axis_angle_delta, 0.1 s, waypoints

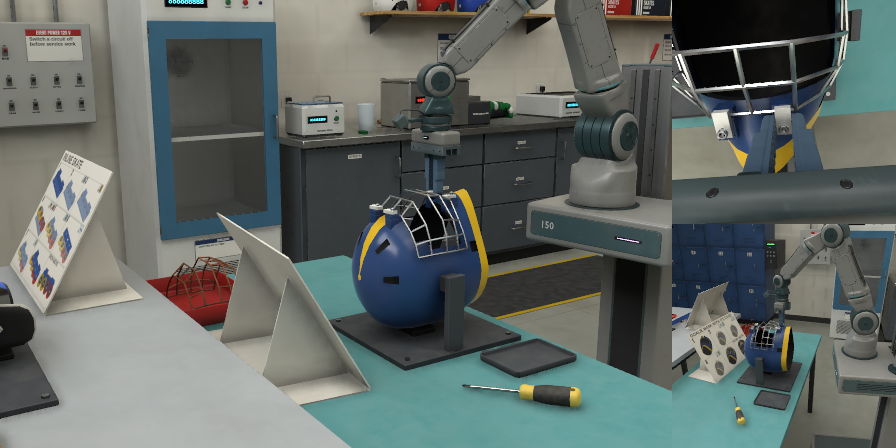R 446 -166 1051, 0 0 -100, -17 -99 0, 13. Base. Camera 1642 932 1331, -63 -75 -22, -76 64 -1

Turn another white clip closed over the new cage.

position: 0.0 -0.2 -0.1; rotation: -0.73 0.10 0.68 0.3; gripper: 1.0
base: 0.0 0.0 0.0
